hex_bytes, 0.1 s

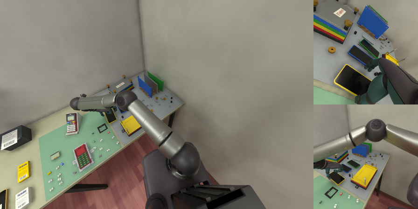R -375 698 450, 0 100 0, 85 0 53, 78, tips 15 0 124, 23 93 125, 7 93 125, -10 40 66, -21 39 59. Base. Camera 1599, 0 80 61, 100 0 0

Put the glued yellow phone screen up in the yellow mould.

7FB7FC875800800800311800800800800800800800800800800800800800800800800800800
